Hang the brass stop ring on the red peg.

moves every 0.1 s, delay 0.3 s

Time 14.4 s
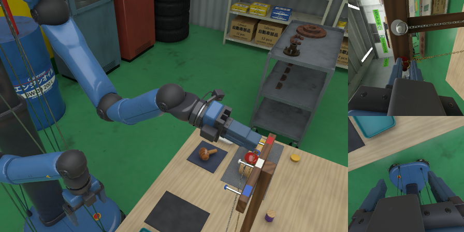C541 R435702362500600500435500424094e361667380 L549616355585518451499595532019e448648428

hold
hold
hold
hold
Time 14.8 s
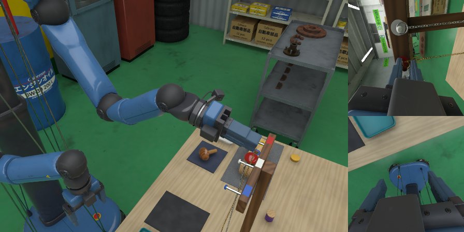C541 R435702362500600500435500424094e361667380 L549616355585518451499595532019e448648428

hold
hold
hold
hold
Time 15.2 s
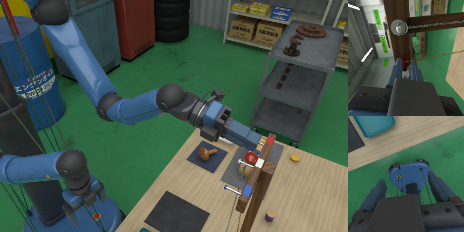C541 R435702362500600500435500424094e361667380 L549616355585518451499595532019e448648428

hold
L500500500500500500521
hold
hold
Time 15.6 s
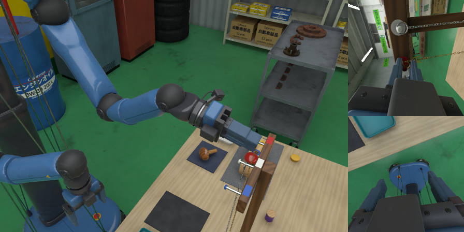C541 R435702362500600500435500424094e361667380 L549616355585518451499595532019e448648428

hold
hold
hold
L497500501
